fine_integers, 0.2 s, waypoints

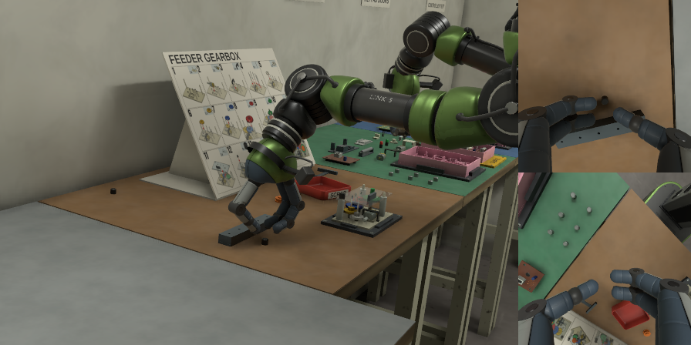R 403 -288 118, 0 0 -100, -71 71 0, 15, tips 0 -16 130, 12 15 131, -12 15 130. L 427 231 20, 1 1 -100, 36 93 2, 20, tips 0 19 130, 12 -18 131, -12 -18 131. Base. Camera -87 1169 391, 48 -84 -25, -86 -51 9
40281,-28799,11759,12055,-28991,68,1462,0,-1636,12978,1151,1543,13097,-1152,1529,13039,42690,23068,1954,5722,30767,242,2048,0,1923,12987,1152,-1822,13106,-1152,-1848,13059,0,0,0

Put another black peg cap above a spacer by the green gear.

40270,-28798,11757,12221,-28975,219,1555,0,-1653,13023,1151,1417,13128,-1151,1515,13030,42733,23056,-77,5716,30754,237,2012,0,1915,12993,1152,-1840,13109,-1151,-1836,13124,-49,29,0
